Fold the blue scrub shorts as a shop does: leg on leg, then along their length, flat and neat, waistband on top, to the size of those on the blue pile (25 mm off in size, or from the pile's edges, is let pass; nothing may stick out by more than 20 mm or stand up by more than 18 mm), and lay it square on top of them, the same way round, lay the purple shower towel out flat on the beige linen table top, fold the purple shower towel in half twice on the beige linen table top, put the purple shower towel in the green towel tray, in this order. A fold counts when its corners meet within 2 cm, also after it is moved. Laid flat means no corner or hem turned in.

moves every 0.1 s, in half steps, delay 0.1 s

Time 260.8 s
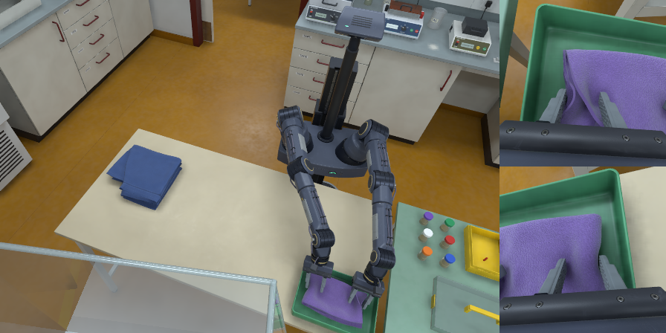C550 R579846379496586450408515535050e566786486 L620846364474587458407489535050e647780466

R493496506 L507496502
R494498508 L507496502
R494498508 L505498503
hold
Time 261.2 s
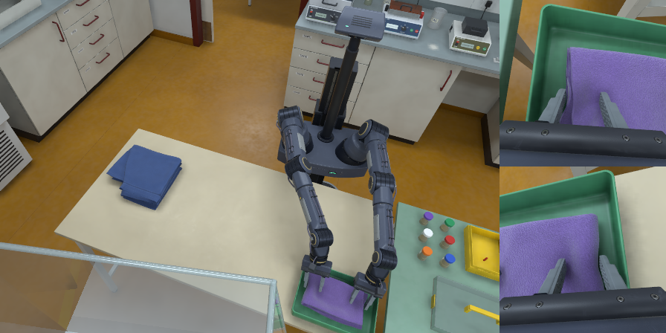C550 R578846380496586450408515535050e563784486 L621846364474587458407489535050e648781465

hold
hold
hold
hold
R500498506
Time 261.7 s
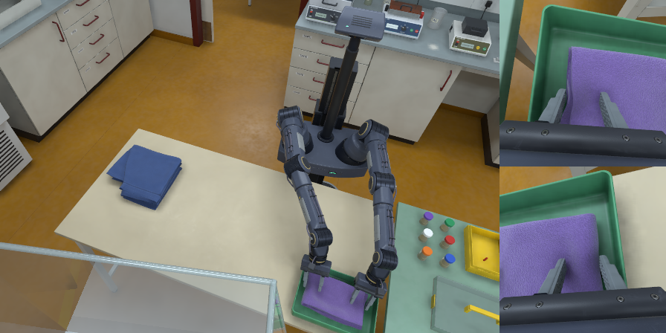C550 R578846380496586450408515535050e563783486 L621846364474587458407489535050e648782465

hold
hold
hold
R502494506 L500494506
R502488508 L502490508
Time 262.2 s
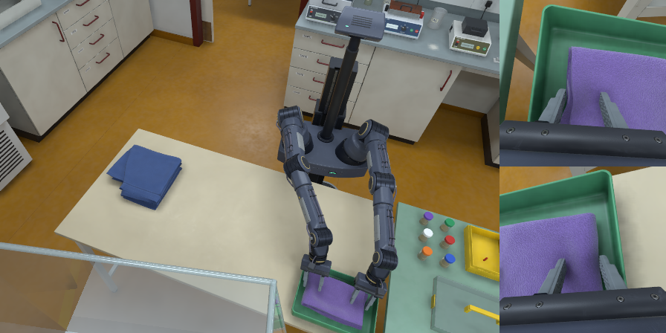C550 R578846380496586450408515535050e562783486 L621846364474587458407489535050e648782465

R501478512 L503484510499500498500
R502470514498500499500 L503480512501502498500
R503462518 L504472513501502498500
R504458522 L505468515503500497500
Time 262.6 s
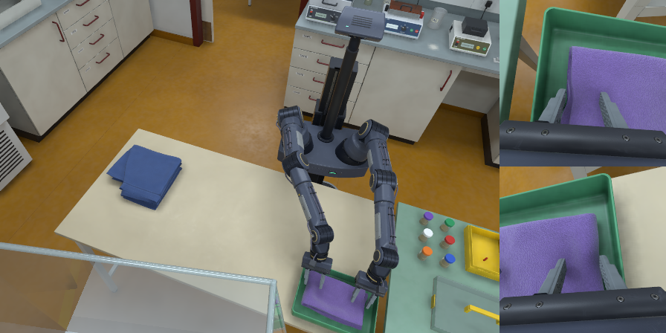C550 R578842382496586449408516535050e559777487 L622843365475587458407490535050e648778466

R503454524503500497500 L505466515505500496500
R503452524505498494500 L505466517505500494500
R503456524506498492500 L505468517507500494500
R502462522506498492500 L505470515507500494500
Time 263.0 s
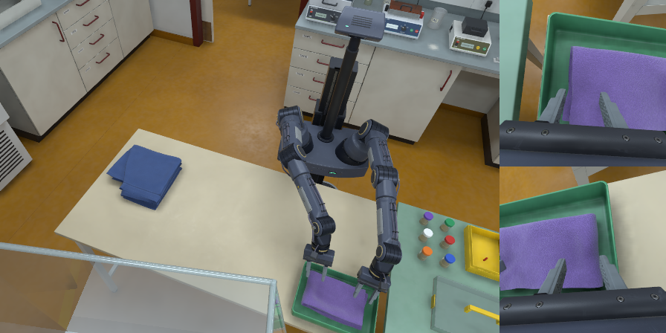C550 R579832386498587450408517535050e555768489 L623836367477589461407492535050e648771467

R499470519507498494500 L504480513507500494500
R500476515505500494500 L501484512505502494500
R499484511503500497500 L501488510503502497500
R500490508 L502492508503500497500
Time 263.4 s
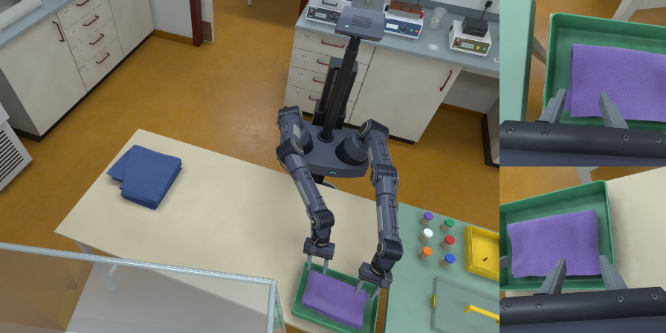C550 R579826390503589454408521535050e552763491 L624832369481592466407494536050e647771467

L502496506
R499498504 L501498504500500500500
hold
L500498506
